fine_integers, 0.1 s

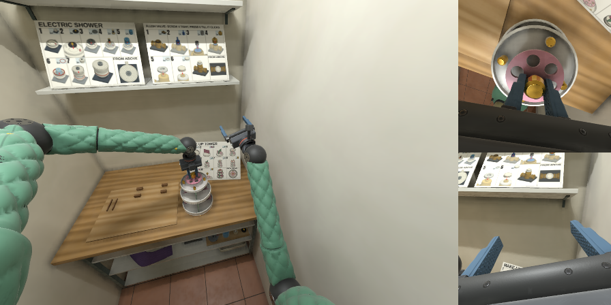R 816 47 1395, 85 48 24, 42 -87 26, 110. L 767 270 1083, 0 0 -100, 48 -88 0, 28. Base. Camera 152 12 1715, 80 6 -59, 8 -100 0
81582,4697,139510,-16893,-7033,-23201,11000,76711,27003,108273,-30436,-7709,-81,2846,0,0,0

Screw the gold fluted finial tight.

81587,4746,139514,-16910,-7042,-23188,11000,76741,27125,108193,-31418,-528,-71,0,-1,-2,0
